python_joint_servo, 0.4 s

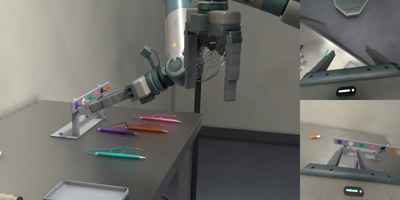R joints -61 138 21 118 28 -80 -36, 661 -513 95, 64 -63 -44, -70 -71 0, 58. L joints 99 2 -83 80 -82 99 -101, 595 -97 216, 0 0 -100, 0 100 0, 128. Torso joints 683. Camera 1235 735 434, -50 -84 -23, -86 51 2
right.servo_j([-1.069, 2.406, 0.367, 2.062, 0.490, -1.401, -0.636])
right.gripper.move(0.058)
left.servo_j([1.736, 0.040, -1.452, 1.395, -1.431, 1.721, -1.766])
left.gripper.move(0.128)
torso.move(0.683)

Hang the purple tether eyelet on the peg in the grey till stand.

right.servo_j([-0.980, 2.432, 0.390, 2.239, 0.572, -1.532, -0.609])
right.gripper.move(0.060)
